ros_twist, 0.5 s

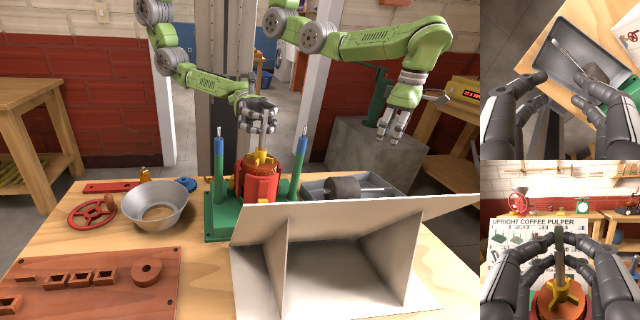R 521 46 277, 100 9 0, 9 -100 0, 5, tips 18 -11 146, 18 9 145, -18 12 145, -18 -13 146. L 474 433 218, 0 0 -100, 67 -74 0, 33, tips 19 25 147, 18 -25 147, -18 -24 147, -18 25 146. Base. Camera 1051 -90 490, -85 14 -50, 13 99 5

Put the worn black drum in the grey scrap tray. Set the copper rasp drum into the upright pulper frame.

right_twist: {linear: {x: 0.000, y: 0.000, z: 0.000}, angular: {x: 0.00, y: 0.00, z: 0.00}}
right_gripper: {position: 0.000}
right_thumb: {thumb_x: 0.000, thumb_y: 0.000, thumb_z: 0.000}
right_index: {index_x: 0.000, index_y: 0.000, index_z: 0.000}
right_middle: {middle_x: 0.000, middle_y: 0.000, middle_z: 0.000}
right_ring: {ring_x: 0.000, ring_y: 0.000, ring_z: 0.000}
left_twist: {linear: {x: -0.002, y: -0.001, z: 0.002}, angular: {x: 0.01, y: 0.00, z: -0.04}}
left_gripper: {position: 0.034}
left_thumb: {thumb_x: 0.000, thumb_y: 0.000, thumb_z: 0.000}
left_index: {index_x: 0.000, index_y: 0.000, index_z: 0.000}
left_middle: {middle_x: 0.000, middle_y: 0.000, middle_z: 0.000}
left_ring: {ring_x: 0.000, ring_y: 0.000, ring_z: 0.000}
cmd_vel: {linear: {x: 0.000, y: 0.000}, angular: {z: 0.000}}
